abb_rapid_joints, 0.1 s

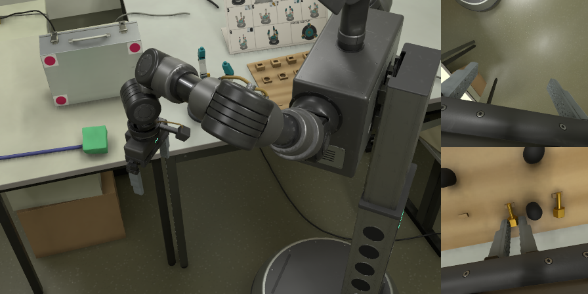R joints 59 85 -124 124 -30 -32 -22, 175 -480 21, 0 0 -100, -75 -67 0, 15. L joints -3 135 13 122 -67 41 137, 359 455 483, 0 0 -100, 0 100 0, 110. Torso joints 770. Base. Camera -198 1213 1494, 31 -63 -71, -91 -42 -3
T_ROB_R: MoveAbsJ [58.8,85.4,-123.7,123.6,-30.3,-32.2,-21.6], vmax, fine, tool0;
T_ROB_R: g_MoveTo 14.5;
T_ROB_L: MoveAbsJ [-3.2,135.4,12.6,121.7,-67.5,41.1,136.9], vmax, fine, tool0;
T_ROB_L: g_MoveTo 110.0;
Set_torso [769.6];
Set_base [0.0,0.0,0.0];

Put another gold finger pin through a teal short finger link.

T_ROB_R: MoveAbsJ [59.3,86.2,-123.3,124.4,-31.4,-32.2,-21.3], vmax, fine, tool0;
T_ROB_R: g_MoveTo 0.0;
T_ROB_L: MoveAbsJ [-3.1,135.3,12.6,121.8,-67.5,41.1,136.9], vmax, fine, tool0;
Set_base [0.1,0.0,0.0];
